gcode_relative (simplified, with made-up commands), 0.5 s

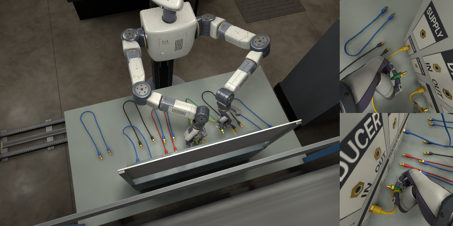R 682 -11 47, 42 33 -85, -3 -93 -38, 2, tips 16 35 105, 20 60 108, 6 46 63, -10 44 56, -22 42 51. L 643 132 94, 46 -54 -70, 1 -79 61, 3, tips 19 -33 106, 18 -57 109, 6 -46 62, -10 -43 56, -22 -42 51. Base. Camera 984 -281 1350, -37 13 -92, 27 96 2

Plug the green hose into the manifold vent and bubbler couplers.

T1 G91 G1 X2.4 Y-0.2 Z-1.4 A0.0 B0.0 C0.0 S0.0
T2 G91 G1 X1.6 Y-1.6 Z-0.4 A0.0 B0.4 C-0.3 S0.0
T2 M100 (thumb) -2.6 12.4 8.7
T2 M100 (index) -2.7 -9.3 9.1
T2 M100 (ring) 0.1 -1.0 -0.9
T2 M100 (little) 0.3 -1.1 -1.2
